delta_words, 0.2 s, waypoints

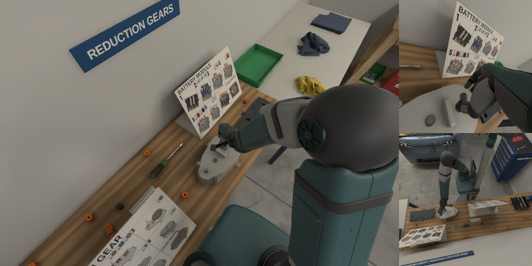R 92 697 378, -11 99 0, -6 0 100, 6, tips 17 32 106, 18 62 108, 7 43 74. Base. Head 38 59. Camera 841, 0 86 51, 100 0 0

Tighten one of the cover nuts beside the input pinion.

R left 40 down 10 near 30 tipnear 1 ccw 15 tipright 7 open 1t500500500i500500500m500500499 B500500500 E497500
